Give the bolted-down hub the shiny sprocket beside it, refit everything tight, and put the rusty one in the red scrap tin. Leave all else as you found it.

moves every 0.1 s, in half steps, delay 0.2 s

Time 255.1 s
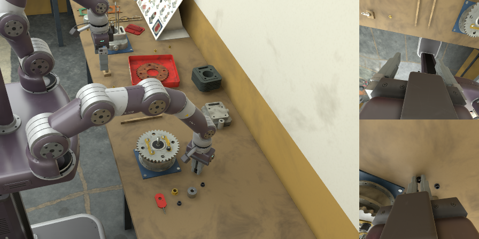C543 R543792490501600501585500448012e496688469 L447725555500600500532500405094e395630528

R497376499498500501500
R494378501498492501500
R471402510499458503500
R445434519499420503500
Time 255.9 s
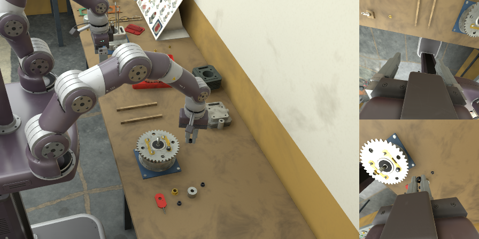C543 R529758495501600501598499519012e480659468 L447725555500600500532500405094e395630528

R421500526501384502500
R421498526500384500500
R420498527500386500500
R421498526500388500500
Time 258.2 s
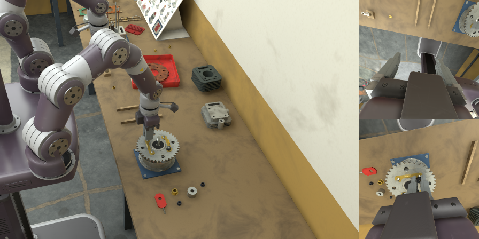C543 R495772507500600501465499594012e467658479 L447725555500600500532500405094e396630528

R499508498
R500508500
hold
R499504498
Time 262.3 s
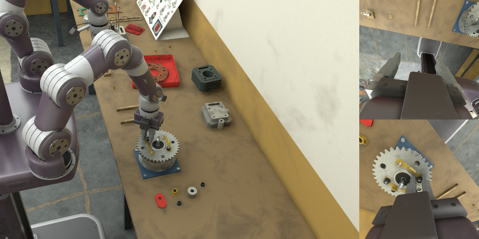C543 R495774507500600501406499534018e468659479 L447725555500600500532500405094e396630528

R498494501502442499500
R500498500502416499500
R499498498502398499500
R499498498502390499500
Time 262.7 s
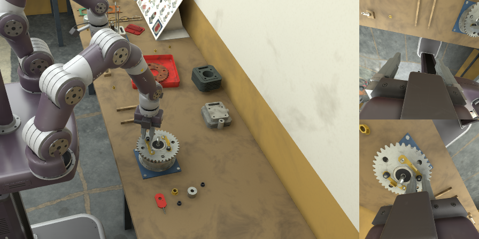C543 R495772507500600501400500503018e467658479 L447725555500600500532500405094e396630528

R499498498499386498500
R499500498499386498500
R499500498500388500500
R499498498502388499500
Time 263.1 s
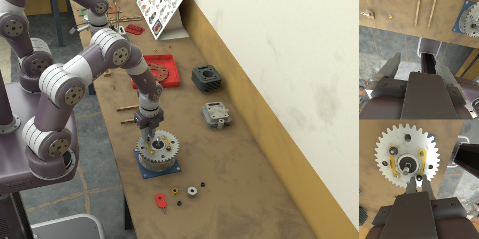C543 R495772507500600501431501427018e467658479 L447725555500600500532500405094e396630528

R499498498502388499500
R499498498500388500500
R497498499500388500500
R497498499500386500500
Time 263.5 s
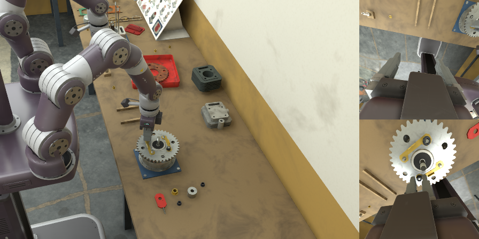C543 R495772507500600501510501400018e467658479 L447725555500600500532500405094e396630528

R499500498500386500500
R499500498502388499500
R498498496502388499500
R498498496499388498500
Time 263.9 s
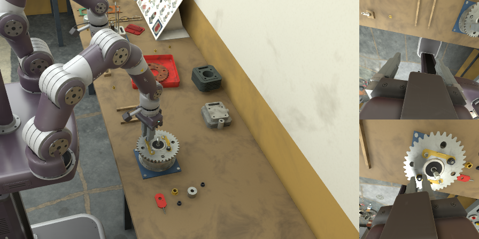C543 R495773508499600501588501452018e467658479 L447725555500600500532500405094e396630528

R499498498499388498500
R497500499502386499500
R497500499502386499500
R499498498500388500500
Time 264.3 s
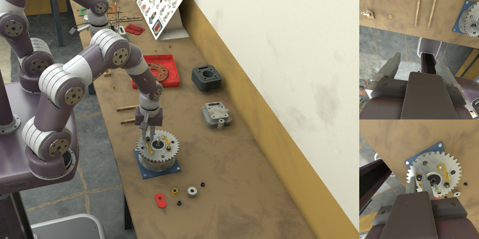C543 R495772507500600501597500524018e467658479 L447725555500600500532500405094e396630528

R499498498500388500500
R499498498502388499500
R499498498502390499500
R499498498501406497500
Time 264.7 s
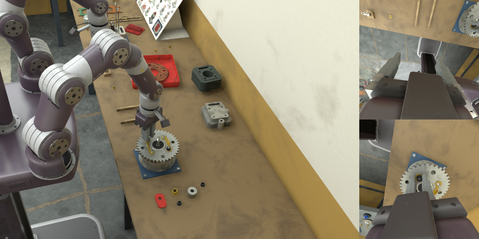C543 R495773507499600500545500589018e467658479 L447725555500600500532500405094e396630528

R499500498501430497500
R499506498500462500500
R499512498
hold
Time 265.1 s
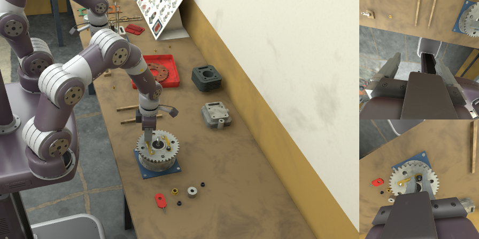C543 R495773507500600501484499599018e467659479 L447725555500600500532500405094e396630528

hold
hold
hold
R497500499500500500482
hold
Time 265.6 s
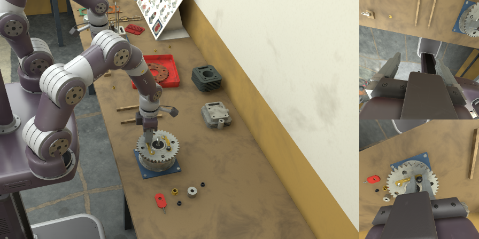C543 R495774507500600501482499598018e468659480 L447725555500600500532500405094e396630528

R499498498
hold
R499498498500514500500
R499498498500540500500
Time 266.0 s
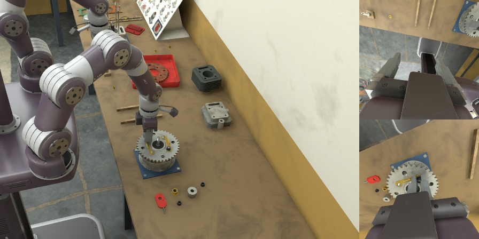C543 R495774507500600500482500598012e468660480 L447725555500600500532500405094e396630528

R499498498500570500500
R499498498500594500500
R499498498500608500500
R499498498500614500500
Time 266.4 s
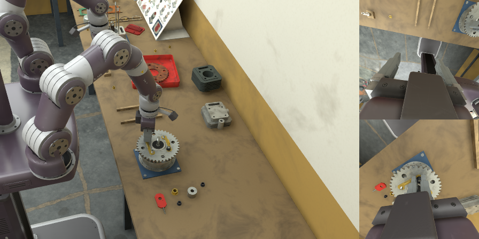C543 R495774507500600501521499598012e468660480 L447725555500600500532500405094e396630528

R499498498498614501500
R499498498498614501500
R499498498500614500500
R498498496500614500500
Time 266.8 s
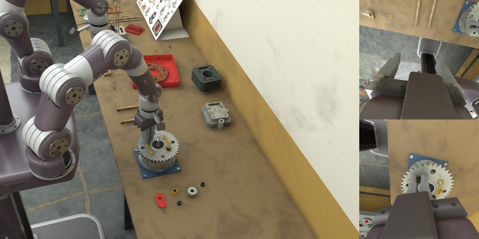C543 R495774507500600500592500538012e468660480 L447725555500600500532500405094e396630528

R498498496500614500500
R498498496500614500500
R498498496498614501500
R496498497499614503500
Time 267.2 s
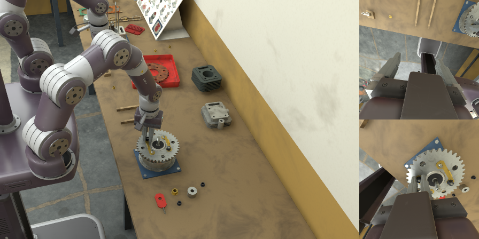C543 R495774507500600501589500454012e468659480 L447725555500600500532500405094e396630528

R496498497500614500500
R496498497500614500500
R496498497500614500500
R496498497500614500500
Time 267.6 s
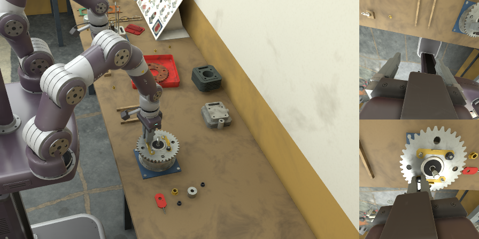C543 R495775507500600500533500406012e468660480 L447725555500600500532500405094e396630528

R497500499501614502500
R497500499501614502500
R497500499500614500500
R497500499500614500500
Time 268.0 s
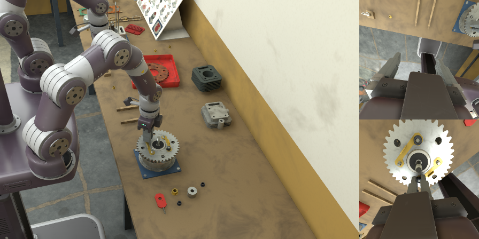C543 R495775507500600501440501420012e468660480 L447725555500600500532500405094e396630528

R497500499500612500500
R497500499500614500500
R497500499500600500500
R497500499500578500500
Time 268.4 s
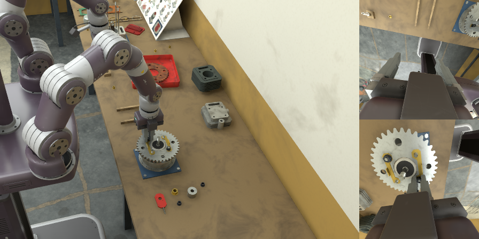C543 R495775507500600501401500483012e468659480 L447725555500600500532500405094e396630528

R497500499500550500510
R497498499500522500506
hold
hold
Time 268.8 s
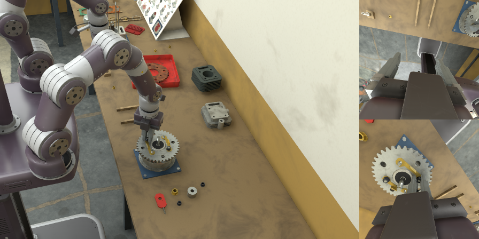C543 R495775507500600501406500533020e468659480 L447725555500600500532500405094e396630528

R499496498
R499488498500498500500
R499486498500482500500
R499492498500456500500
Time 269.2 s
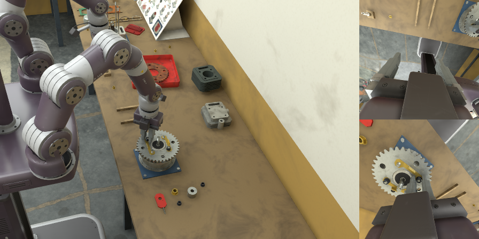C543 R495774507500600501406500534018e467659479 L447725555500600500532500405094e396630528

R500498500500430500500
R500498500500406500500
R499498498500392500500
R499498498503388501500
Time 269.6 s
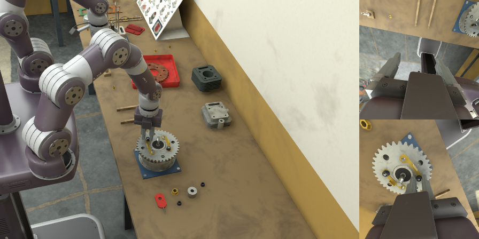C543 R495773507500600500400500494018e467658479 L447725555500600500532500405094e396630528

R499498498503386501500
R499498498500386500500
R499500498500388500500
R499500498502388499500
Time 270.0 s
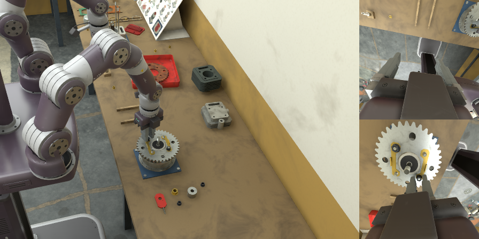C543 R495773507500600501440501420018e467658479 L447725555500600500532500405094e396630528

R499498498502388499500
R499498498500388500500
R497498499500386500500
R497498499500386500500
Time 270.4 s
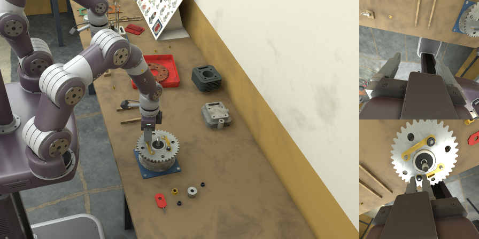C543 R495773507500600501520501402018e467658479 L447725555500600500532500405094e396630528

R498498496502388499500
R499500498502388499500
R499500498499388498500
R499498498499386498500
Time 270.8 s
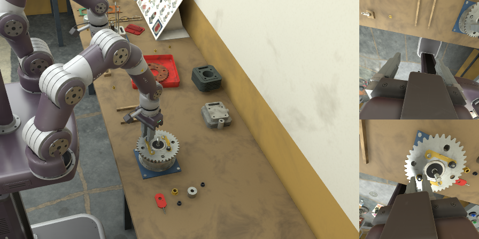C543 R495773507499600501587501451018e467658479 L447725555500600500532500405094e396630528

R499498498500386500500
R499498498502388499500
R499498498502388499500
R499498498500388500500
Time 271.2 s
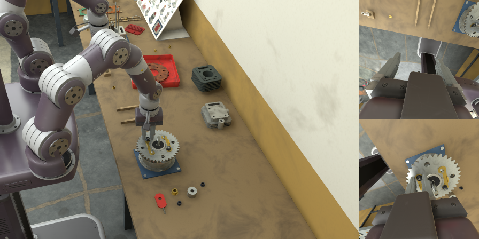C543 R495773507500600500594500535018e467658479 L447725555500600500532500405094e396630528

R497498499500388500500
R497500499502388499500
R499500498502398499500
R499498498500416500500
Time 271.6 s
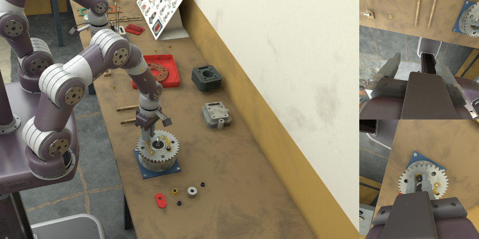C543 R495773507500600501535500594018e467658479 L447725555500600500532500405094e396630528

R499502498500446500500
R499510498500476500500
R499510498
hold
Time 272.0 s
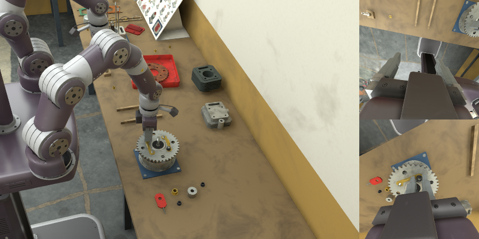C543 R495774507500600500482499598018e468659480 L447725555500600500532500405094e396630528

hold
hold
R499498498502500499482
hold
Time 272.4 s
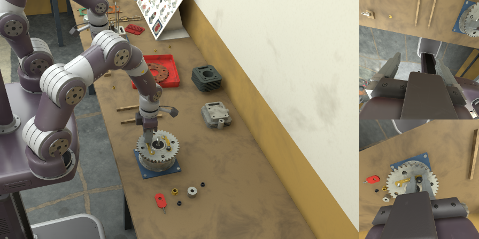C543 R495775507500600501482499598015e468660480 L447725555500600500532500405094e396630528

hold
hold
R499500498500516500500
R499500498500540500500
R499500498500568500500
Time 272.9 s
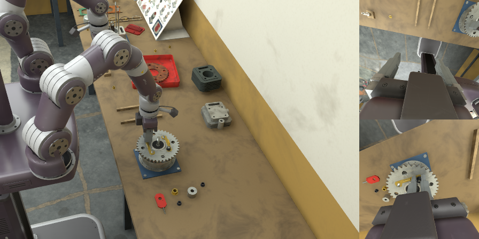C543 R495775507500600501486499599012e468660480 L447725555500600500532500405094e396630528

R499500498500594500500
R499500498498608501500
R499500498498612501500
R499500498498612501500
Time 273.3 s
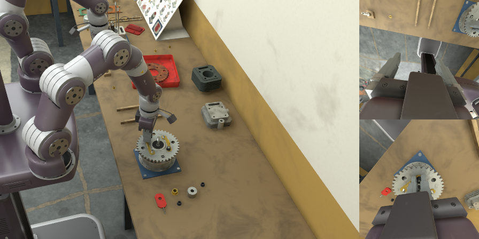C543 R495775507500600501540499592012e468660480 L447725555500600500532500405094e396630528

R498500496498614501500
R498500496498614501500
R498500496498612501500
R498500496498612501500
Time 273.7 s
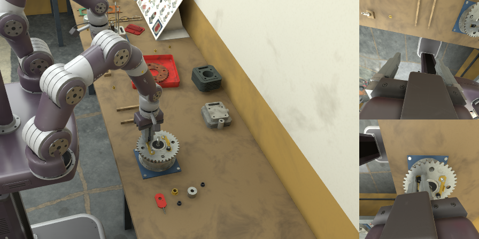C543 R495775507500600500598500519012e468660480 L447725555500600500532500405094e396630528

R498500496500614500500
R498500496500614500500
R496500497498612501500
R496500497498612501500
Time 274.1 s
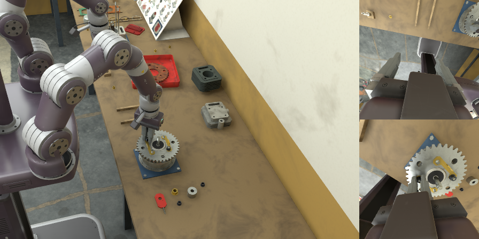C543 R495775507500600500584500446012e468660480 L447725555500600500532500405094e396630528

R496500497498614501500
R496500497500614500500
R496500497500612500500
R496500497500612500500
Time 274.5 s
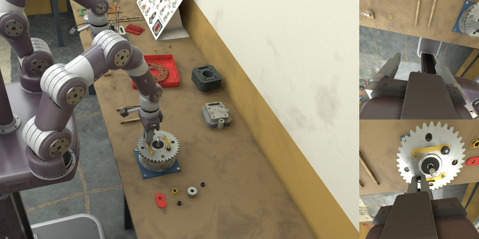C543 R495775507499600500514500401012e468660480 L447725555500600500532500405094e396630528

R496500497498614501500
R496500497498600501500
R496500497500576500500
R496500497500548500510
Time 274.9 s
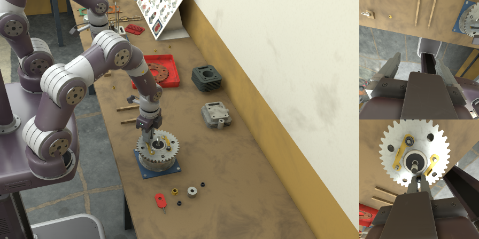C543 R495775507499600500429500429012e468660480 L447725555500600500532500405094e396630528

R496500497500522500506
hold
hold
R500494500
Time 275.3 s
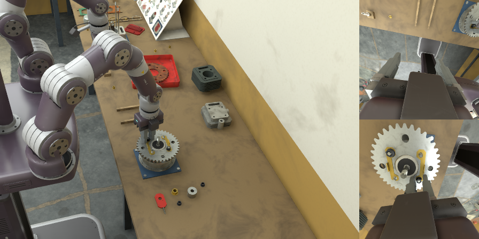C543 R495775507499600500415500447018e468660480 L447725555500600500532500405094e396630528

R500486500500498500500
R499486498500482500500
R499494498500454500500
R499498498500426500500
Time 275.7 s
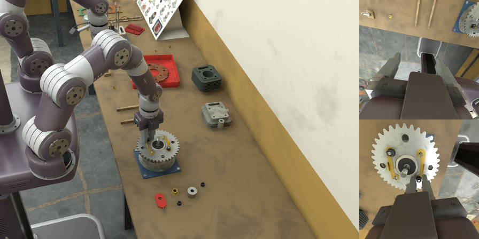C543 R495773507499600500418500442018e467659479 L447725555500600500532500405094e396630528

R499498498502404499500
R499498498502390499500
R499498498500386500500
R499498498500386500500
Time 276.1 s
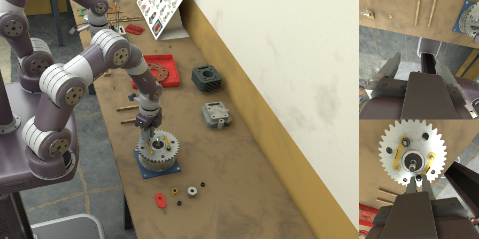C543 R495773507500600500463500407018e467659479 L447725555500600500532500405094e396630528

R499498498500386500500
R497500499500386500500
R498500501500386500500
R499498498501386502500
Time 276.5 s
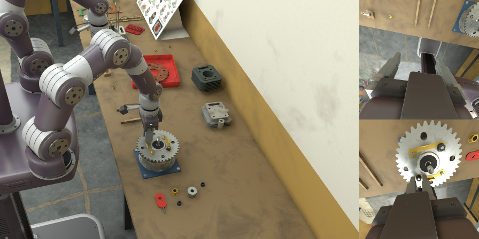C543 R495773507500600500548500412018e467659479 L447725555500600500532500405094e396630528

R499498498501386502500
R499498498502386499500
R499498498502386499500
R499498498500396500500
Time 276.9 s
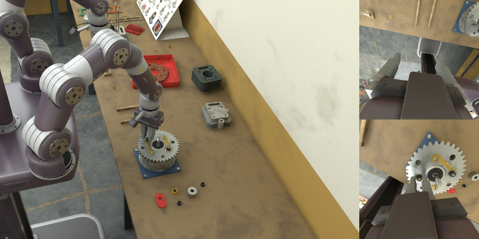C543 R495773507499600500598501479018e467659479 L447725555500600500532500405094e396630528

R499498498500414500500
R499504498502444499500
R499510498502476499500
R499510498500494500500
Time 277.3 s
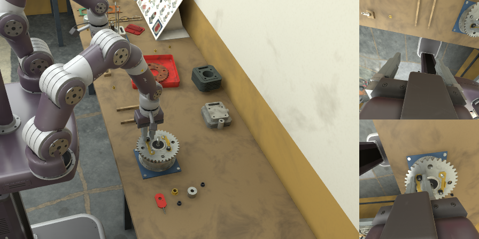C543 R495773507500600501586500551018e467659479 L447725555500600500532500405094e396630528

hold
R497500499
hold
hold
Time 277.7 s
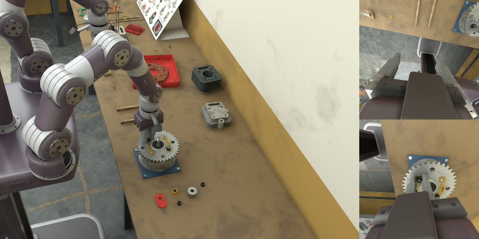C543 R495775507500600500584500554018e468660480 L447725555500600500532500405094e396630528

R499498498500500500482
hold
hold
hold
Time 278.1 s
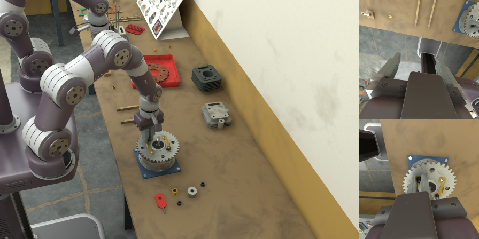C543 R495775507500600500584500554012e468660480 L447725555500600500532500405094e396630528

R498498496499516498500
R498498496499542498500
R498498496500570500500
R498498496500594500500
R498498496500610500500
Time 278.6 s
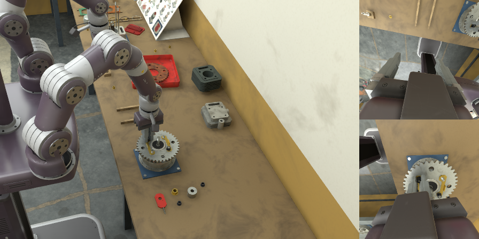C543 R495775507500600500594500534012e468660480 L447725555500600500532500405094e396630528

R498498496498614501500
R498498496498614501500
R496498497500614500500
R496498497500614500500
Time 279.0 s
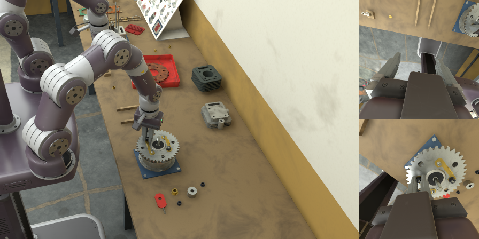C543 R495775507500600500589500454012e468660480 L447725555500600500532500405094e396630528

R496498497500616500500
R496498497500616500500
R496498497498614501500
R496498497498614501500
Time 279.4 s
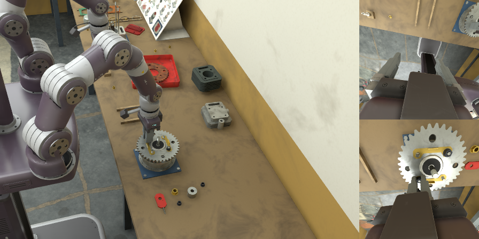C543 R495775507500600500522500402012e468660480 L447725555500600500532500405094e396630528

R496498497500614500500
R496498497500614500500
R496498497500614500500
R496498497500610500500
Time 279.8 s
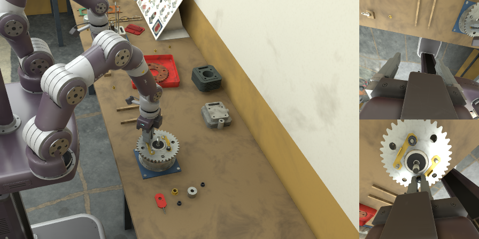C543 R495775507500600500439500420012e468660480 L447725555500600500532500405094e395630528

R496498497500600500500
R496498497500580500500
R496498497500556500500
R496498497498542501500
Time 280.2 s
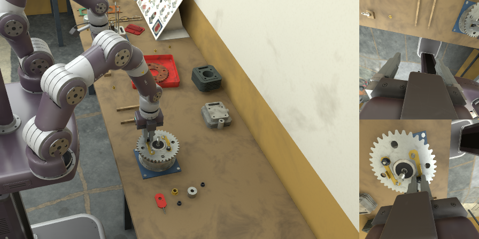C543 R495775507500600501401500487012e468660480 L447725555500600500532500405094e395630528

R496498497498536501500
R496498497500534500500
R496498497500534500500
R496498497500526500500
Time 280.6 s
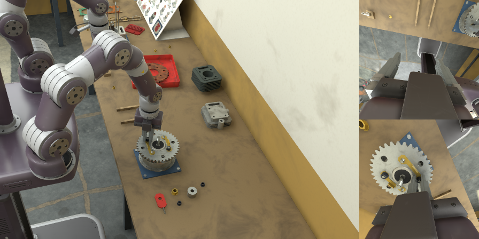C543 R495775507500600501402500519012e468660480 L447725555500600500532500405094e395630528

hold
hold
hold
R499498498
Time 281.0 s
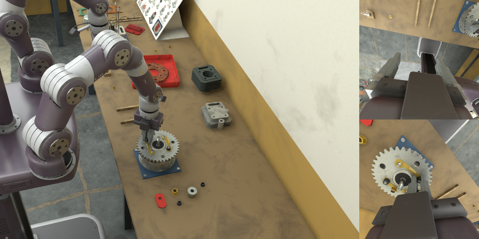C543 R495775507500600501406500533012e468660480 L447725555500600500532500405094e395630528

hold
hold
hold
R499498498500500500510
R499498498500500500506
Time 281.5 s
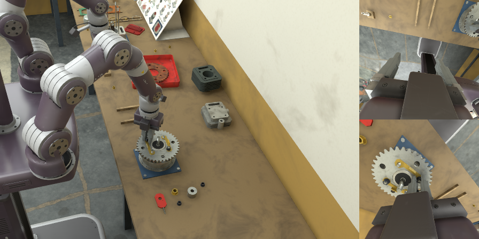C543 R495775507500600501406500533012e468660480 L447725555500600500532500405094e396630528

hold
hold
R497492499
R497472499
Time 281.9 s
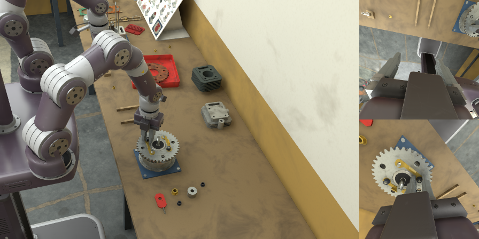C543 R495775507500600501406500533018e468660480 L447725555500600500532500405094e396630528

R503450492500496500500
R514428475500486500500
R530428453500468500504
R550458425500448500500
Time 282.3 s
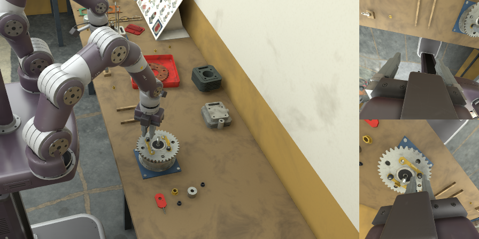C543 R497765505500600501404500529018e465653475 L447725555500600500532500405094e396630528

R566486406500434500500
R573498400500428500500
R572500398498426501500
R569502398497426499500
